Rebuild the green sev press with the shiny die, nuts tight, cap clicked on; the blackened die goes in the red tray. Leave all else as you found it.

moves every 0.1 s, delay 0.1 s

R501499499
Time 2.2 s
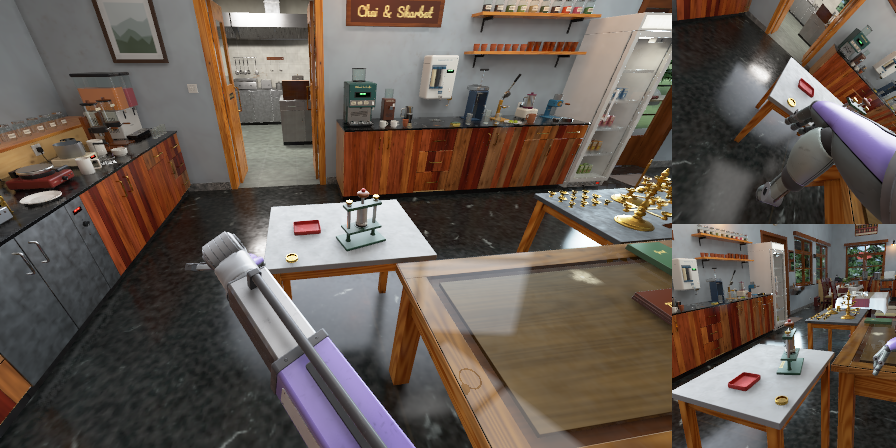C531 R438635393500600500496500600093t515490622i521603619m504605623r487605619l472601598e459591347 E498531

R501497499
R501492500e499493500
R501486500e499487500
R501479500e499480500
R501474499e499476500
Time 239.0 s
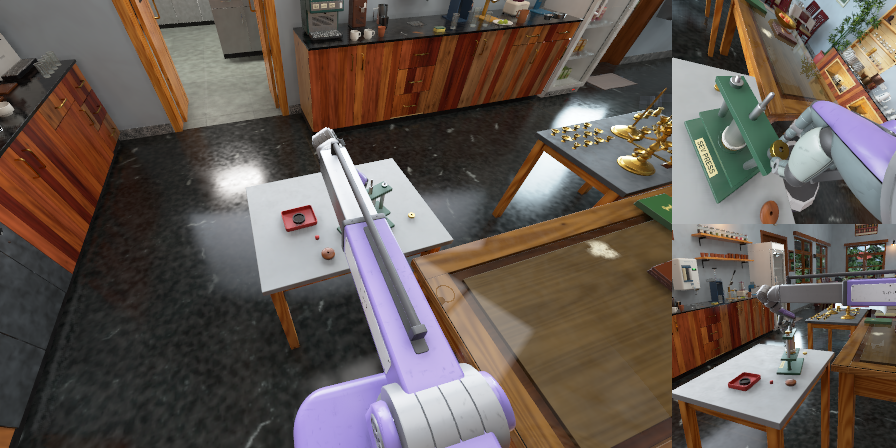C549 R516669434500600500589500455006t514528621i515564622m507533570r492529564l483531556e496619419 E488549

Rt502505499i501495499r500500499
Rt500499500i500501500r500500501l500500501
R501498499r499500500l500500501
Rt501500500i500501500r499500500l500500501
R500498499500496501500t501500500i500501500r500500499l500500499
R501499499500478501500t501497500i500503500
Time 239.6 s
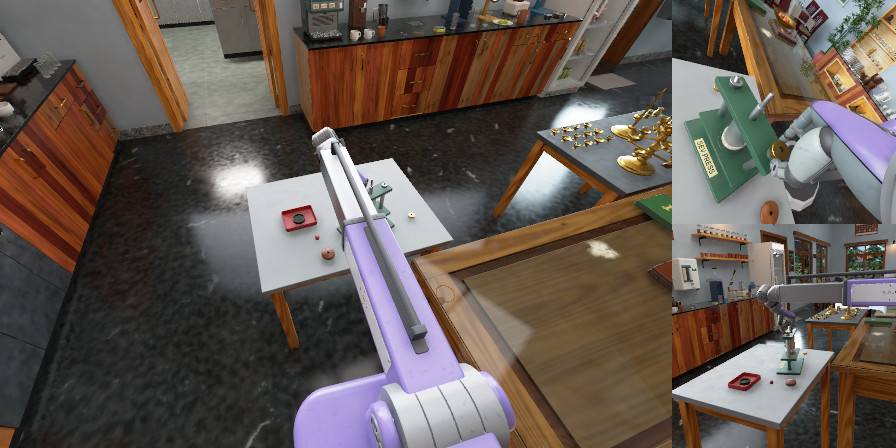C549 R516669434500600500590500457009t513525622i516567623m507533570r492529565l483531557e496618418 E488549

R501499499501458500500t501493500i500508500m500500503r500500503l500500502
R501499498501447500500t501495500i500509500m499502511l500500508
R501499498501444500500i500505500m499501508r499501509l500501510
R501499499501444499500m499500508l500500505
R501499499501447499500t500503500i499495500m500503509r499502508l500501508
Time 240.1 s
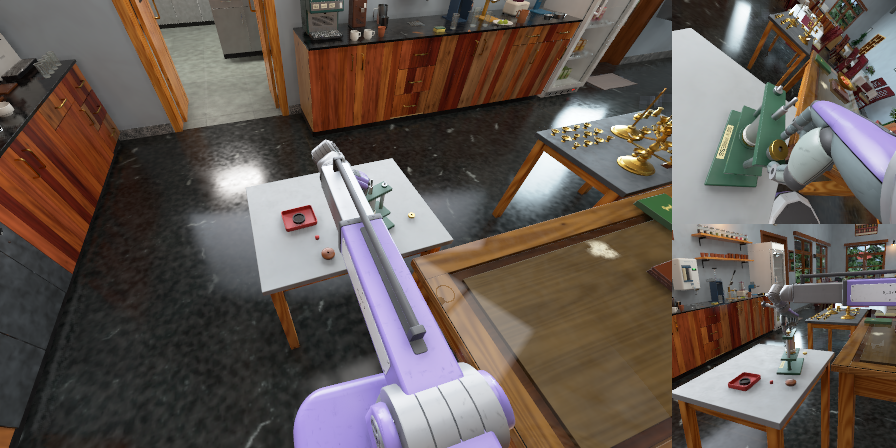C549 R516669434499600499595501531019t515520622i516575623m507534579r492529572l482531564e497618401 E488549

R500499499501465500500t500506500i499494500
R501500500i500493499m500503505l500501505
R500500501501497501500t501504500i501492499
Rt500504500
Rt501504499i501498500
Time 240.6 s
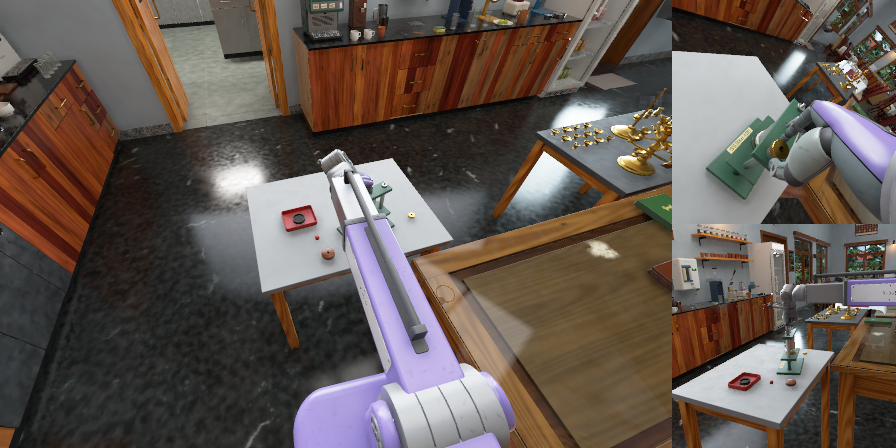C549 R516669435500600500575500566012t515525622i515567623m507537587r491531578l482532570e504619389 E488549

Rt502514496i502487498m500498496r500499496l501500498
Rt503523491i504477493l501499496
Rt503525490i504474492m500498496r500499496l502499496
Rt502527490i504472491m500498496r500499496l502499496
Rm500498496r500499496l502500496
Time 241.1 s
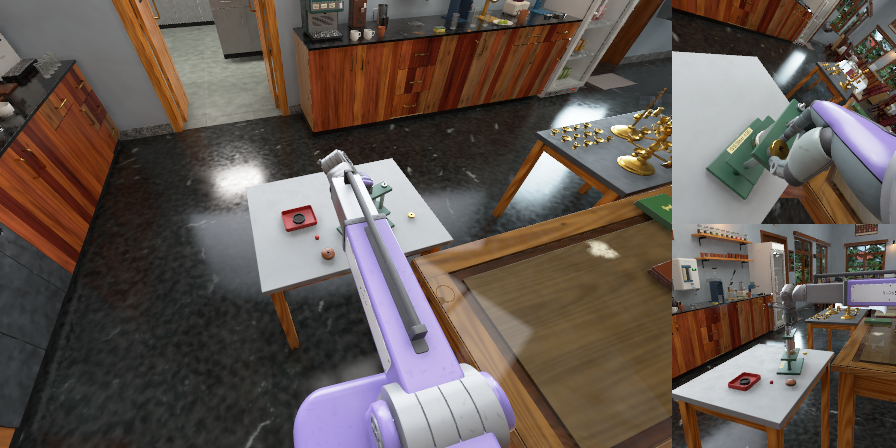C549 R516669435499600500575500566008t516527621i516566623m507535583r491530575l483531566e504619389 E488549

Rm500499496r500499496l501499496
Rt502523492i499477493m500499496r500499496l501499496
Rt504525490i499476492m500499496r500499496l500500497
Rt504526489i500474491m500499496r500499496
R502499498500501500500t506531486i504469488m500499496r500499496l500501499
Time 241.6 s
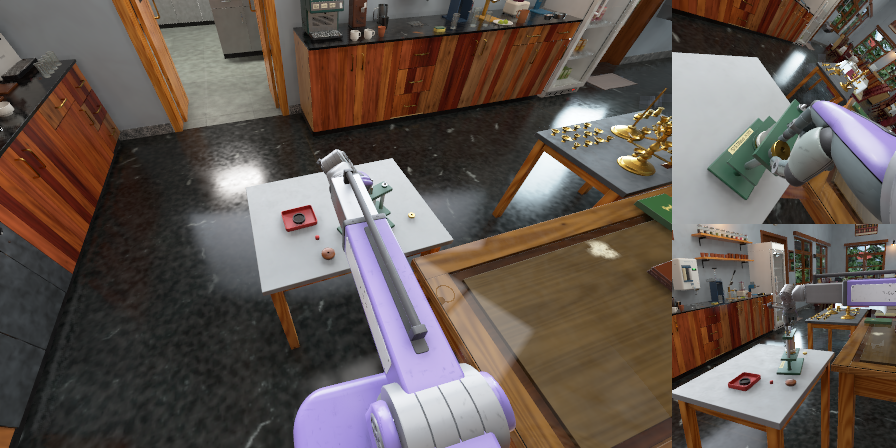C549 R516669435499600500575500566006t514528622i518565623m507532576r492529570l484530559e504619389 E488549

R502499498500506500500t507539479i506460481m500500496r500500496l500501499
R503499497500511500500t507539479i509459481r500500496l500501499
R503499496500514500500t506539478i508459480m500500497
R503499496499516500500r500500497
R503499497499516500500m500500498
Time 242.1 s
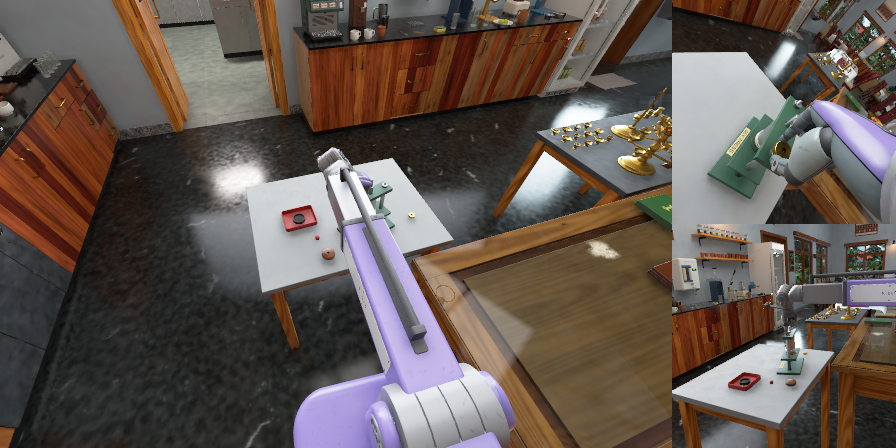C549 R515669435499600501584500555003t515530621i517564623m507532571r492528566l483531557e502619391 E488549

R503499497499515500500t507538479
R503499496500510500500
hold
R503499496
hold
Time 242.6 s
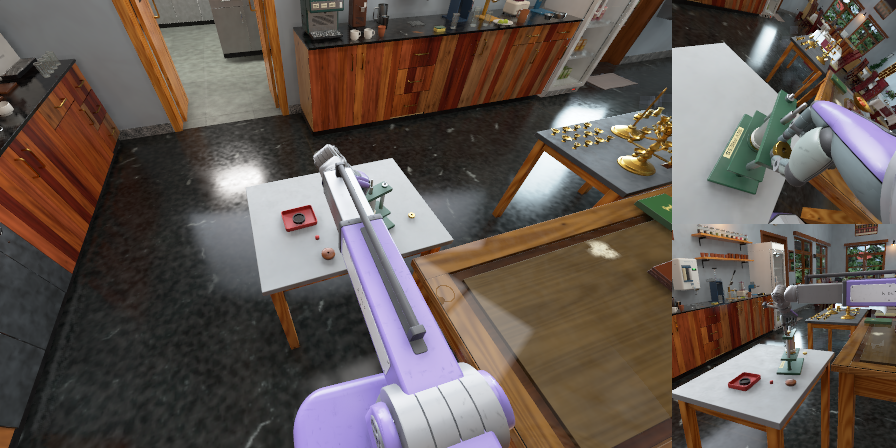C549 R515669435499600501591500541003t513530621i518564623m507532570r492528565l483531557e499619395 E488549

hold
Rt505521492i502478493l501500500
R503498496t499500500i500499500r500500501l500500501
R503498497499501500500t500499500i500501500r500500501l500500501
Rr500500499l500500501
R502499498t500500499i499499499r500500499l500500499
Ri499500500l500500499
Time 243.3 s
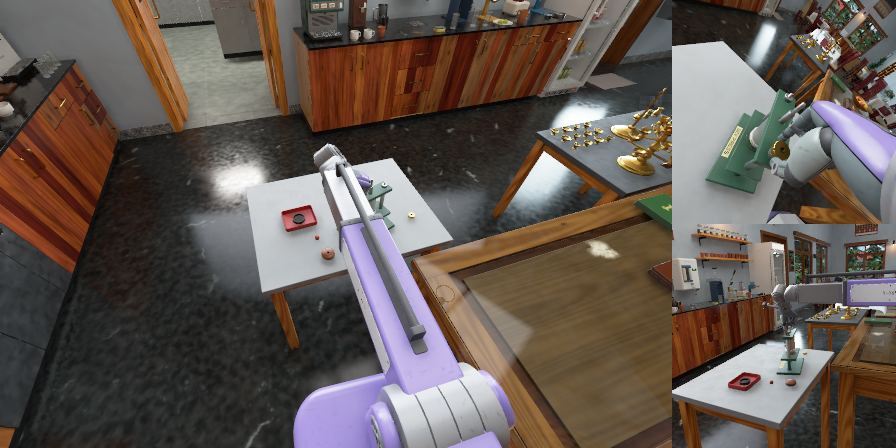C549 R516669435499600501592500540008t514527622i518567623m507532570r492528566l483531557e499618396 E488549

Rt499497499i499504500m500500501r500500501l500500501
Rt500491500i498510500m500501508r500500503l500499505
Ri498510500m500501511r500503506l500500509
Rt501495501i498506500m500502511r500502506l500501510
Rt501500501i499501500m500503509r500502505
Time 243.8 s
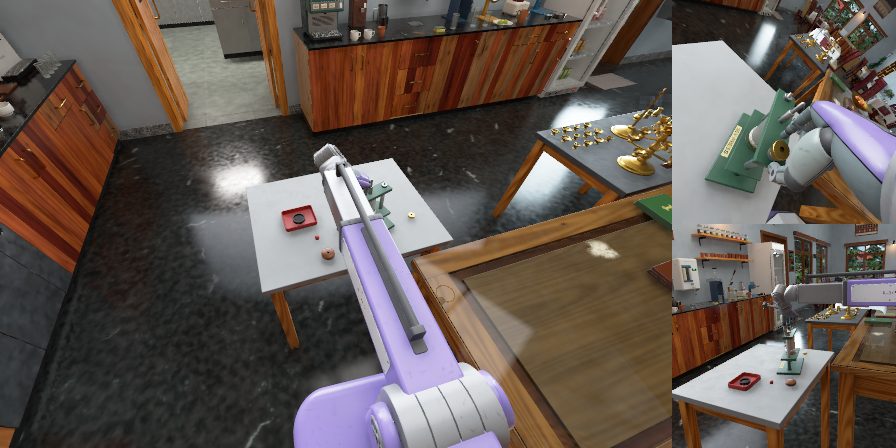C549 R516669435499600500592500540021t514519621i516577623m507533579r492530571l483531562e499619396 E488549

Ri499498500m500503505r499501503l499501504
Rm500501503r499501503
Ri500498500m499501502l500501502
Rr500500502l500501502
R502498499500496499500
R502498499500478499500r500500501
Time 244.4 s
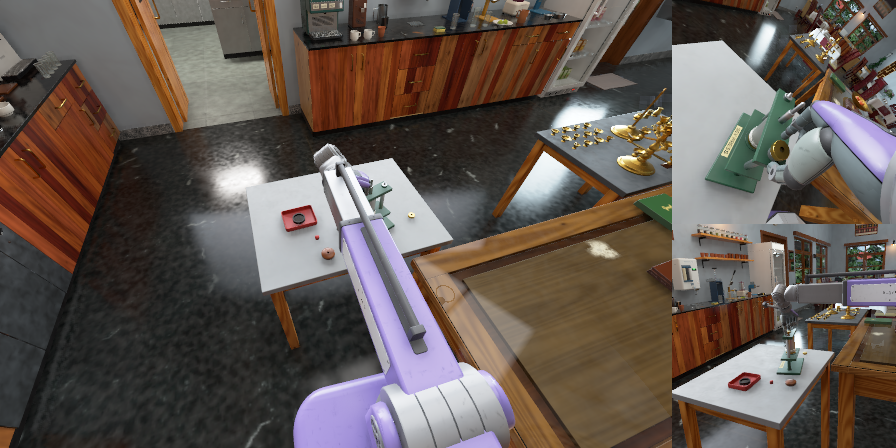C549 R516669435499600500592500540021t515519622i515575623m506536586r491531577l482532568e499619396 E488549

R501499499500457500500l501500501
R501499498500446500500l501500502
R501499498500444500500l500500501
R501499499500444501500l500500501
R501499500501448501500t501502500i500494500
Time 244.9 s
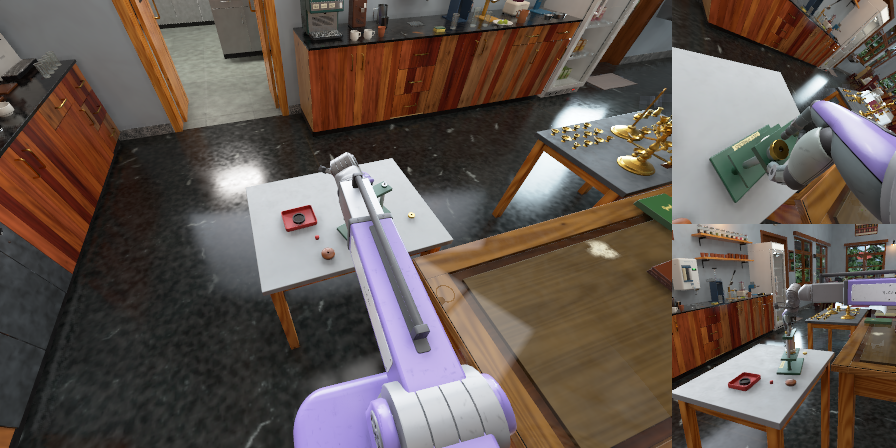C549 R516669435501600499545501589021t515520622i515575623m506536586r491532578l482532570e511618384 E488549

R501499501502466501500t500505500i500491500
R501500501502486501500t500505500i500491499
R500500500t500505500i500493499
Rt500505500
Rt500505499
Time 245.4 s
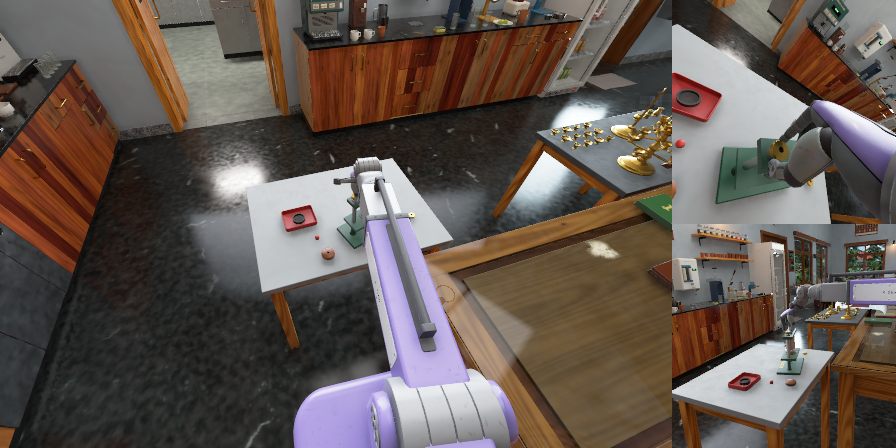C549 R516670435500600500497500600012t515524622i515566623m506536586r491532578l482532570e523619382 E488549

Rt502514495i502487497m501499497r500499496l501499498
Rt503524491i504477493m501498496l502499496
Rt503525490i504474492m500498496r500499496
Rt503525491m500498496r500499496l502500496
Rm500498496r500499496l501499496
Rt504525491m500499496r500499496l501499496
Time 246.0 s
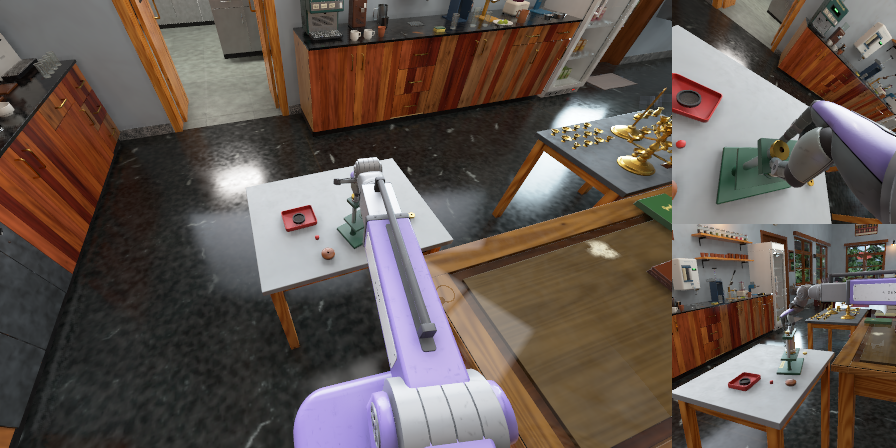C549 R516670435500600501497499600008t514526622i515564622m506534581r491530574l483531565e523619382 E488549

Rm500499496r500499496l501499496
Rm500499496r500499496l501500496
R501499499500503500500t506536483i507464485m500499496r500499496
R501499499500508500500t507539479i508460481m500499496r500499496
R500499499500513500500t508542478i509458479m500499496r500500496l500501498
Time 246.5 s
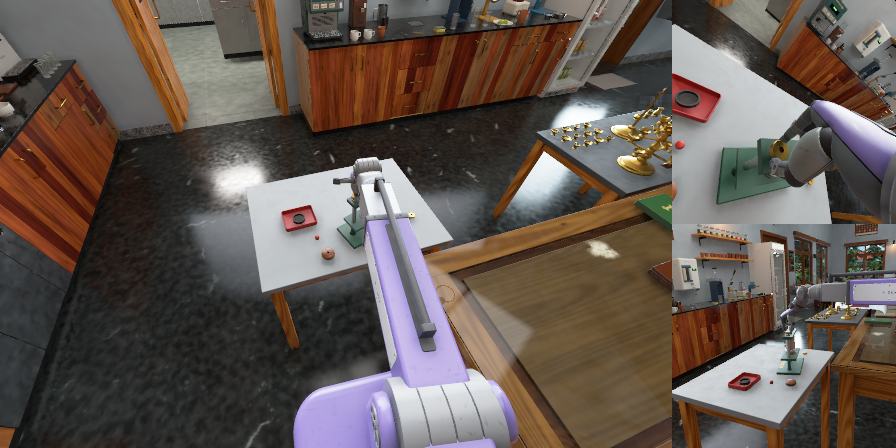C549 R516670435500600500500500600006t513527622i516564622m507532575r492529569l484530559e522619382 E488549

R500499499500515500500m500500496r500500496
R500499499500515500500
R501499499500515500500t512541478m500501498r500500497
R501499499500512500500
R501499499500507500500
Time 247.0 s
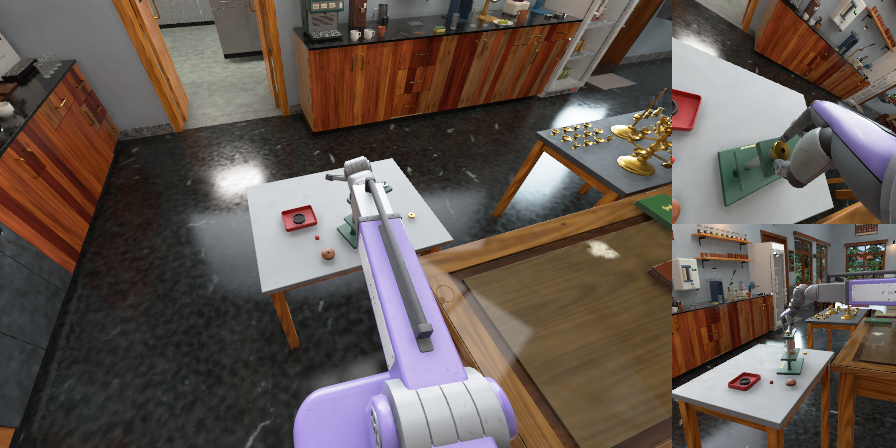C549 R515670435500600501525499597006t508528621i517564623m507533571r492529565l483531556e516619382 E488549

Rt516541478m500500499r500500498
hold
hold
R501499499499505500500t518541477
R501499499500508500500
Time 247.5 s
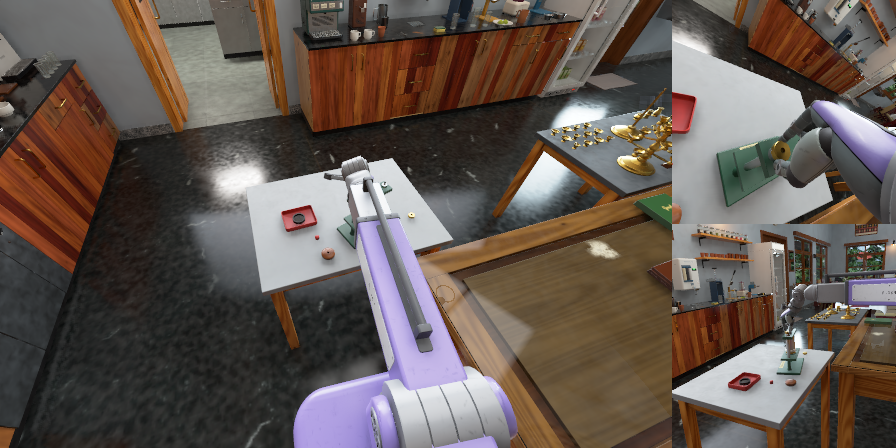C549 R515670435500600501527499596006t508528621i517564623m507533570r492528565l483531556e515619382 E488549

R501499499500507500500
hold
hold
Rt514533485i505467487
R501498499t504512497i501488498r500500499
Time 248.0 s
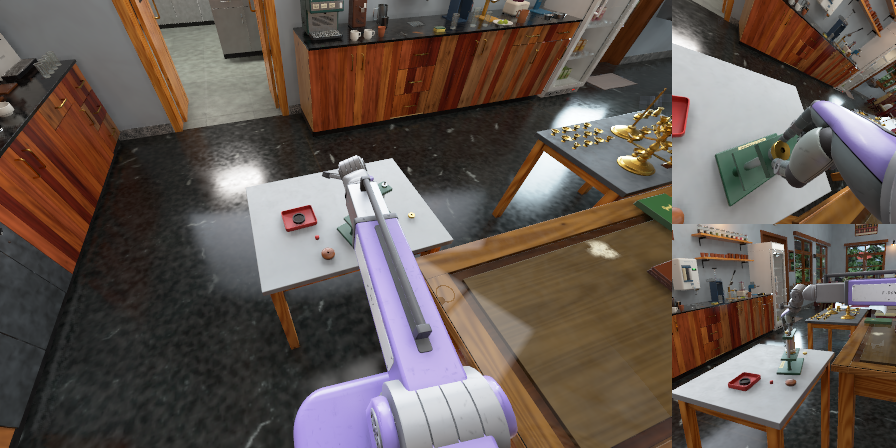C549 R515670435500600500534500594004t518529621i516564622m507533570r492528565l483531556e514619383 E488549

Rt491498500i500501500r500500501
Rt491498500r499500500
Rt493498499i500501500r500500499
Rr500500499
Rt498498499i500502500
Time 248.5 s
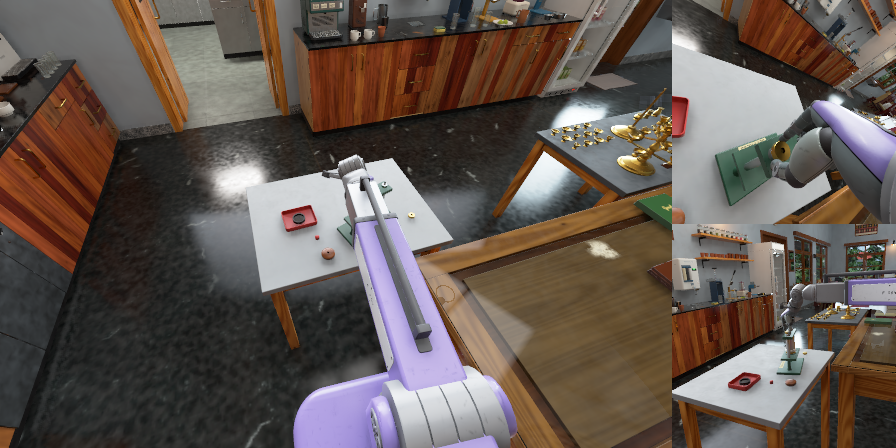C549 R515669435500600500535500594010t511525621i517567623m507533570r492528565l483531556e514619383 E488549

Rt500494500i500507500m500500504r500500503l500499504
Rt502492500i499512499m500501507r500501505l499500505
Rt504495501i499510500m500502512r500501505l499501510
Rt504499501i499504500m500502507l500501508
R500497500i499499500m500503510r499502508l500501509
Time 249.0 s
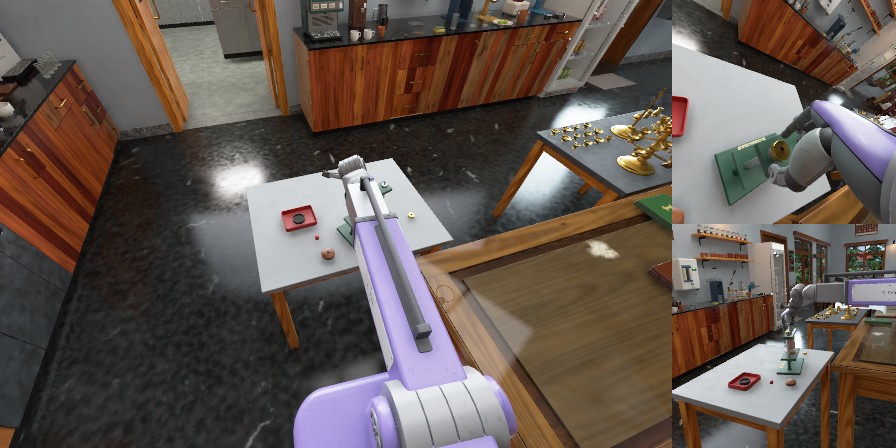C549 R515669435500600500535500594023t513518622i516578623m507534579r492529571l482531564e514619383 E488549

R500488500t502503500i500495500r499502506
R501477500500499500500t502514497i501484498m500500502r499501502l500501502
R506464501500498500500t501501500i500499500m499501502r500501501l500501502
R512457503500496500500t500497500
R524463508500491500500r500500501
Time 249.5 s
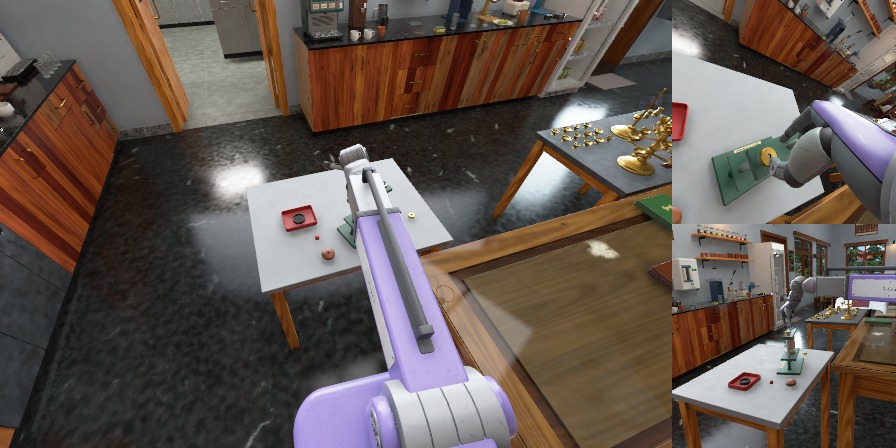C549 R516659436500600500533500594013t516525621i516570623m506536586r491531577l482532570e514612383 E488549

R535477513500486500500
R543495517500483500500
R547508518500481500500
R547519518500481500500
R546525517500482500500
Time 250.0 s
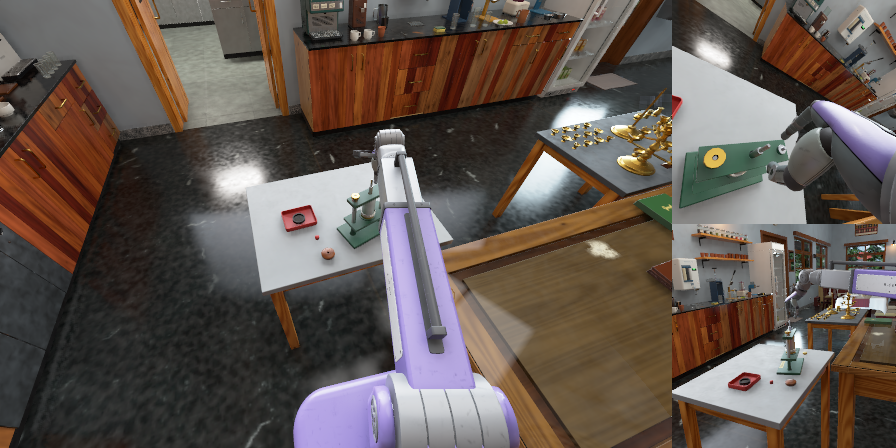C549 R535653443500600500506500600021t515519621i515575623m506537587r491531578l481532571e534604389 E488549

R544530516500483500500
R542533515500483500500
R540535515501484500500
R539537515501485500500
R537539514500485500500
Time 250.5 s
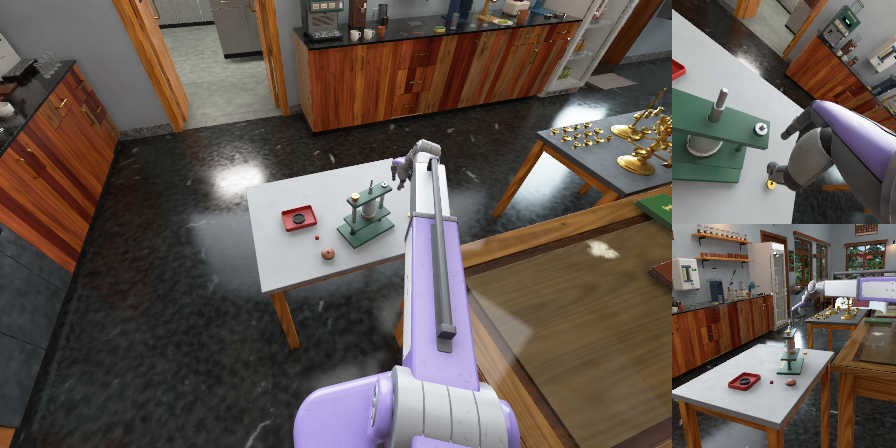C549 R559672452500600500474500597021t515519621i515575623m506537587r491531578l481532571e564621402 E488549

R535540513500485500500
R533542512500487500500
R531543511500488500500
R529546511501489500500
R525547509501490500500
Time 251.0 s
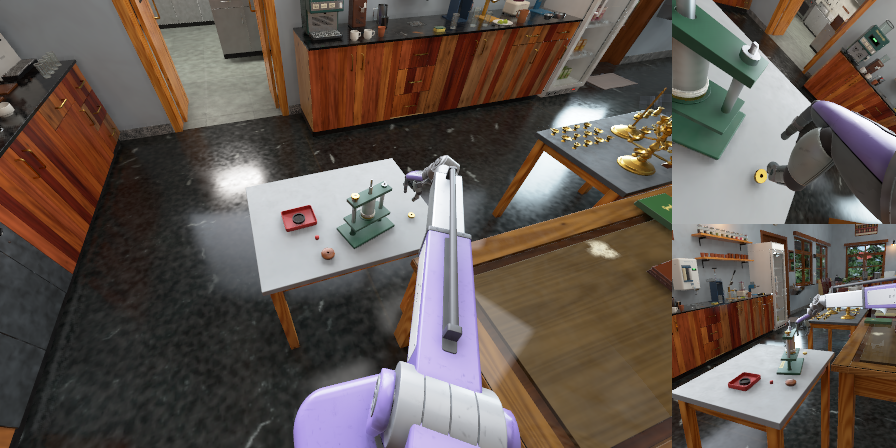C549 R574692458500600499454500589021t515519621i515575623m506537587r491531578l481532571e581636411 E488549

R521548507500491499500
R516546505500493499500
R509539503
R503528500
R500513499500500500500
